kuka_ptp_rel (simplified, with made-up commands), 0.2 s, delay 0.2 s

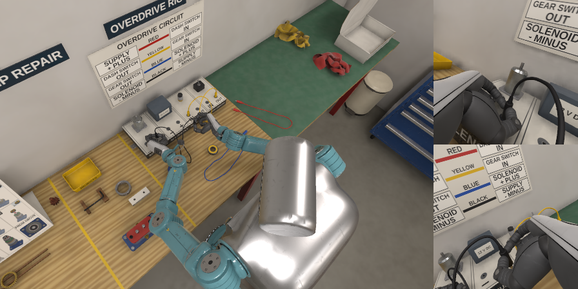R joints 27 25 -40 116 -16 -61 120, 564 -105 150, 65 61 -44, 71 -71 6, 2, tips 18 35 106, 19 58 107, 7 45 62. L joints 54 8 -75 61 -32 -52 163, 678 24 52, 73 -54 -43, -64 -75 -14, 0, tips 24 -37 106, 18 -58 108, 7 -45 63. Torso joints 338. Base. Camera 78 305 1141, 30 -37 -88, -68 -73 8

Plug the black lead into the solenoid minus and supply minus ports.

R: PTP_REL {A1 -0.05, A2 0.01, A3 -0.01, A4 0.09, A5 -0.05, A6 -0.03, A7 0.01}
R: GRIP(0.0)
L: PTP_REL {A1 0.32, A2 0.37, A3 0.35, A4 0.87, A5 0.73, A6 -0.22, A7 -0.95}
L: SET_thumb({thumb_x 0.9, thumb_y 5.1, thumb_z 3.2})
L: SET_index({index_x -2.0, index_y -3.9, index_z 4.1})
